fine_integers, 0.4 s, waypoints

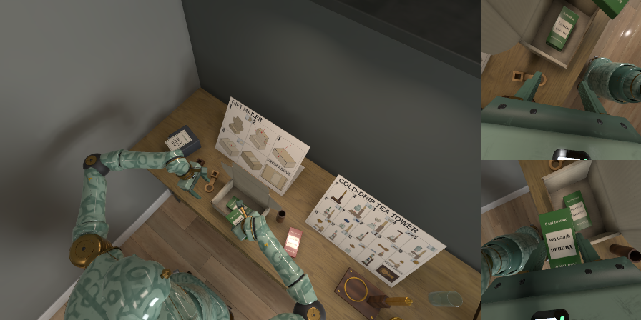R 485 -47 159, 8 41 -91, 98 -20 0, 57. L 506 171 161, 9 -38 -92, -97 -24 0, 73. Base. Camera 279 -245 1280, 34 29 -89, 61 -79 -3
48538,-4739,15949,-21911,-17989,-4781,5731,50617,17110,16086,22493,-17581,4599,7329,0,0,0

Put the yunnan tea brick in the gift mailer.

48635,-4700,15987,-21944,-17947,-4697,4742,50650,17088,16119,22423,-17630,4601,7329,-960,-95,1400
